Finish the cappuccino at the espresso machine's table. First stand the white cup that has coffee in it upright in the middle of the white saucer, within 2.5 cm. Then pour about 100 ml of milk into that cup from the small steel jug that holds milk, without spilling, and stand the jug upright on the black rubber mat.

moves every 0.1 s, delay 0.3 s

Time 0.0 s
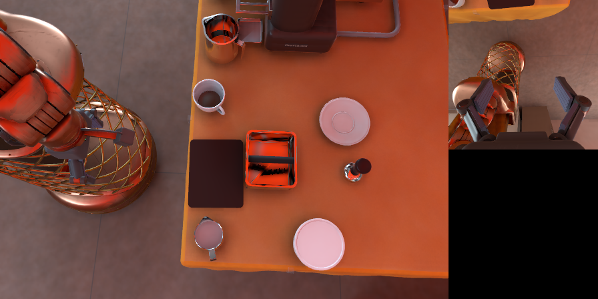C574 R438662292500600500495500400096e393590329

hold
R502501502500500499500
R504505506500501498500
R507511513500503496500
R511517521499504494500
R515523530499505491500
R520528536499507489500
R522532540499508488500
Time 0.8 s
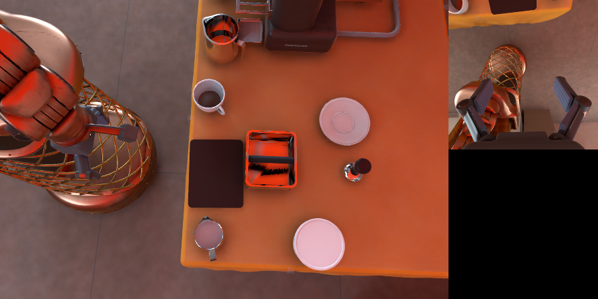C574 R440666296504600500492500400096e392591331

R522533542498508487500
R522533542498508487500
R523533541497508487500
R523532541497507487500
R522532541497507487500
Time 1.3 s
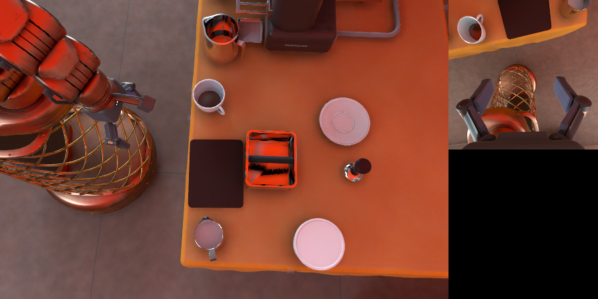C574 R451682316524597495479500402096e390594345

R522534541496508487500
R521534541496508487500
R521534539496508487500
R520534537495508487500
R520534537494508487500
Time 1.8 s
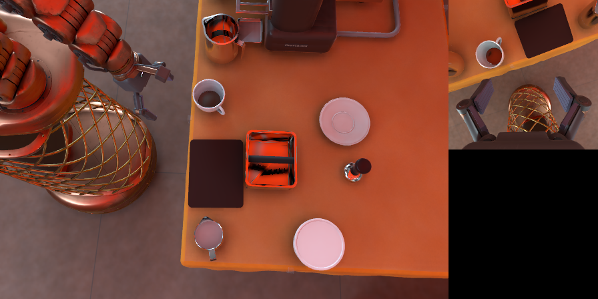C574 R464700337543589484465499406096e394603364

R519535536494508487500
R518535532494508488500
R515534527493507488500
R512532522493507489500
R507531515493507490500
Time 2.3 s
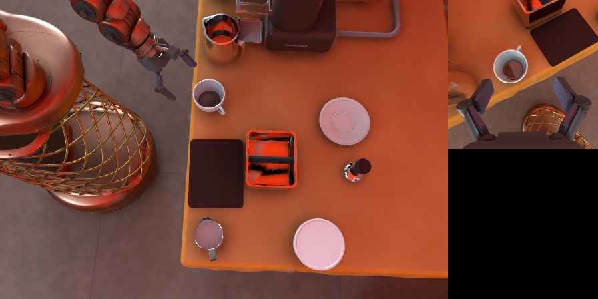C574 R474718356558575468451500413096e404621392

R503529508494506490500
R501522503496505493500
R500513501497503496500
R500506500
hold
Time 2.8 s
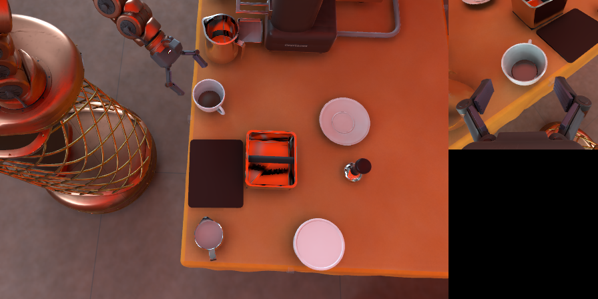C574 R479734364565558452440500420096e404654423

hold
R500500500500500500500
R500500500
hold
R502502497
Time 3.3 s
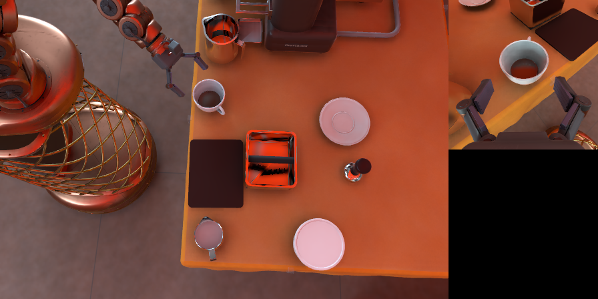C574 R479736364566556449439500421096e402664428

R505505494
R509508491
R512510490e525499489
R514511489e525501488
R513512490e524504489
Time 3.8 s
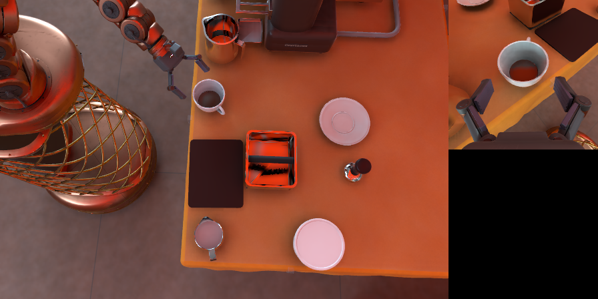C574 R480738363565556449439500421096e404664427

R512510492
R511509492
R509507493
R507506494
R505504496
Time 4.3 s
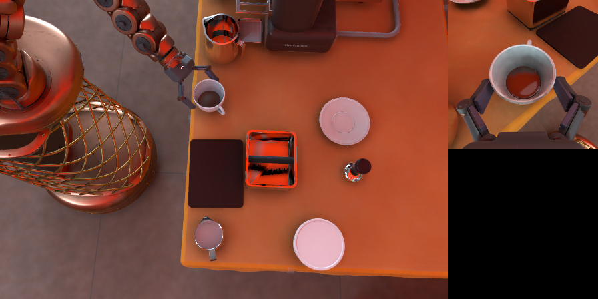C574 R487744357565556449439500421096e415666421

R503503498
hold
hold
R500500500500500500460
R500500500500500500460
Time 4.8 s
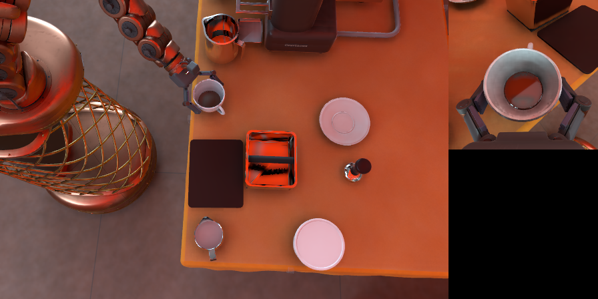C574 R490746355566556449439500421096e420668418

R500500500500500500460
R500500500500500500460
R500500500500500500490
R500500500500500500490
R500500500500500500490
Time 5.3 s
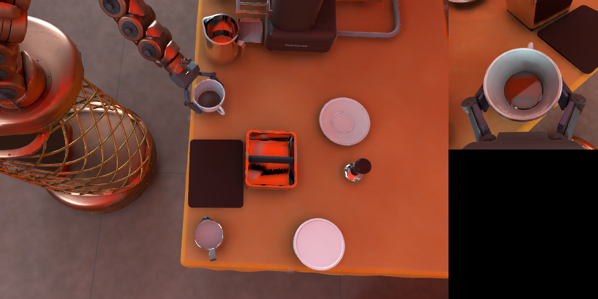C574 R490746355566556449439500421090e420668418

hold
R500499500
R500497500
R500491499
R500485499
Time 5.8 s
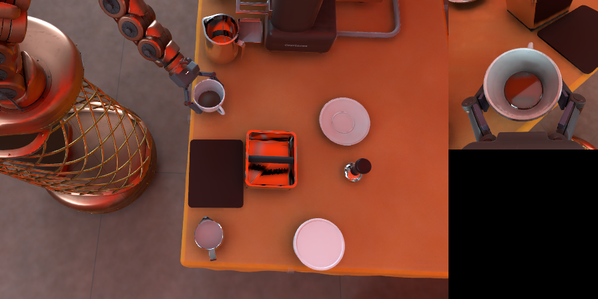C574 R490746355566556449439500421089e420668418

R500483500
R500485500
R500490500
R500495500
hold
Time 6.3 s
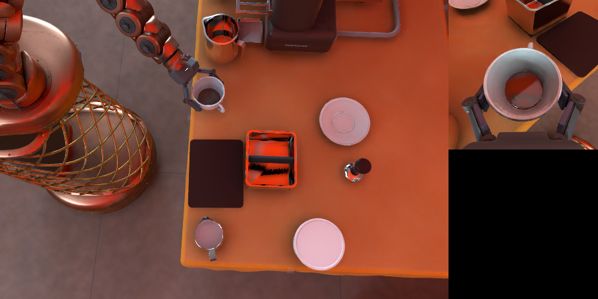C574 R490740355566556449439500421089e418664418

hold
hold
R502497499
R506494499500499500500
R511488498500498500500
R516482497500497500500
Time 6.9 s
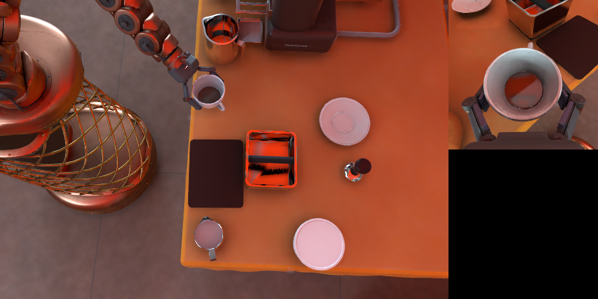C574 R490739355566556449439500421089e417662418

R523475497500496500500
R529470496500495499500
R534469494500494499500
R539472494500493499500
R543477493500493499500
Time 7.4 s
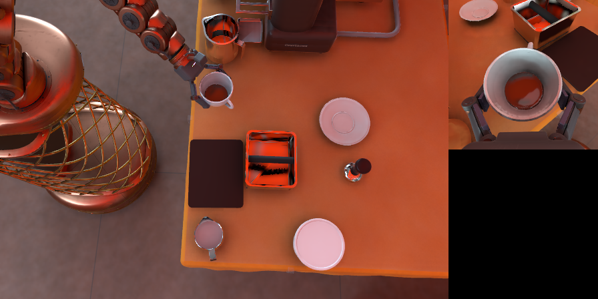C574 R497731354567556452442499419089e419657414

R547481493500492499500
R549488492500491499500
R549494492501491499500
R544498493501492498500
R538500495500493498500
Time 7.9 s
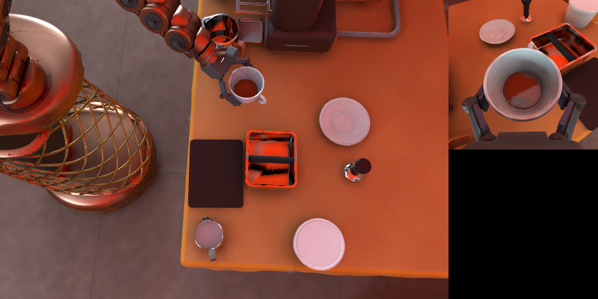C574 R518719351572556459451499413089e429649401

R534503496501494499500
R532506497501495500500
R529509498500494500500
R528511500500495499500
R528512499500494500500
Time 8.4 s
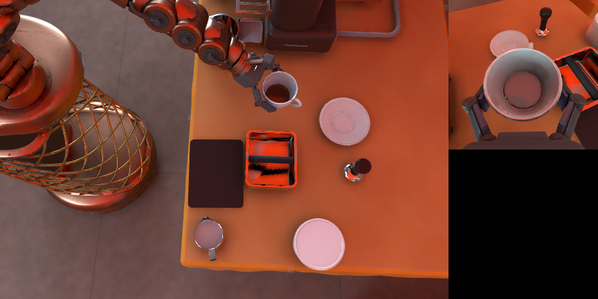C574 R538718347576556468461500408089e440654385

R530511498500494500500
R531509496501494499500e524514463
R533509495501494499500e526514466
R534510497501494499500e529515471
R534511495500495499500e529518476
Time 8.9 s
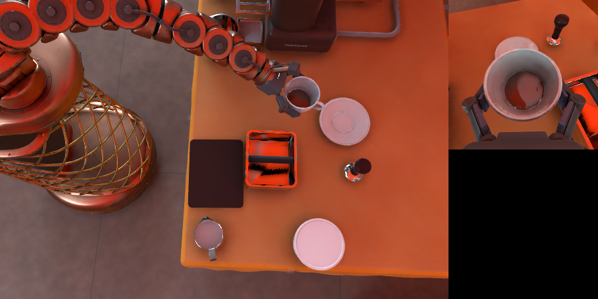C574 R553723345578556474470499405089e450660367

R534513496500494499500
R534512496500494499500
R532512494500495499500
R531512495500495499500e523531485
R530514496500495499500e522533491
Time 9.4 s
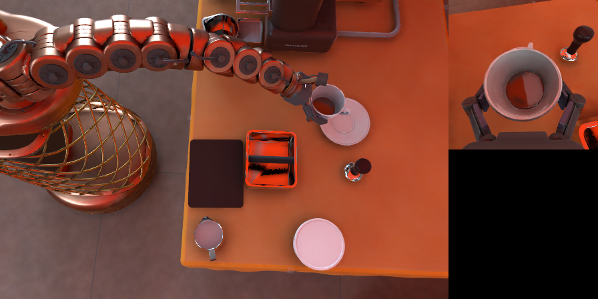C574 R571729343581556483479500402089e465669351

R525520497500496500500
R519522497500497499500e513543495
R512521498e508531499
R506517500500499499500
R502514501
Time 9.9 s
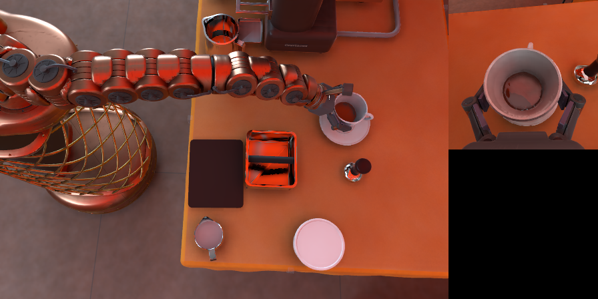C574 R587736340582557490488500401089e477688343

R500508500
R500503500
R500501500
R500501500
hold
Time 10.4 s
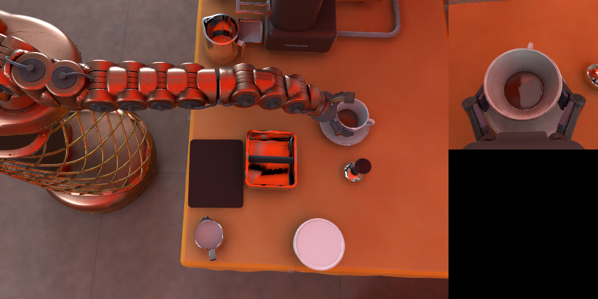C574 R591744339583556492490500401089e479699343

hold
R500501500500500500510
hold
R500501500
hold
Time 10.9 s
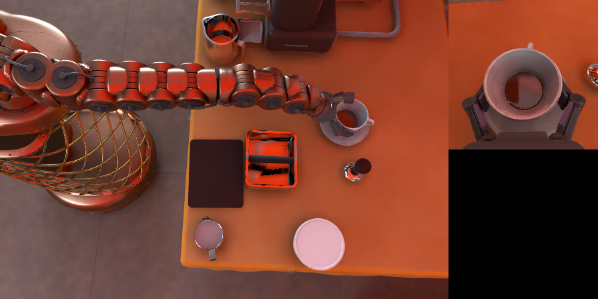C574 R591745339583556492490500401089e479700343

R499499500
R498498500
R495496500
R490494501
R484489502e489469499
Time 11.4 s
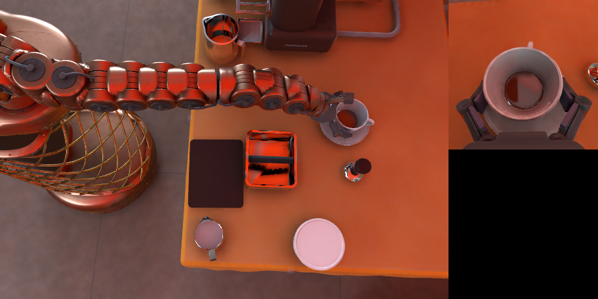C574 R591745339583556492490500401096e479700343

R477483504e483466497
R473480501e478467496
R472478499e477466499
R472479497
R473474492e475469499
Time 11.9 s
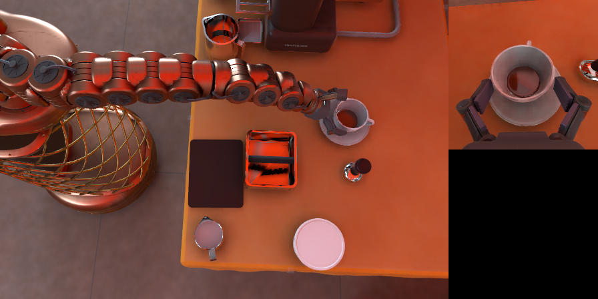C574 R584740340583555491490500401096e474686343

R474472486e475474493
R477472484e473481489
R481478487e479488488
R485483489e482492489
R487484491501499501500e485491491
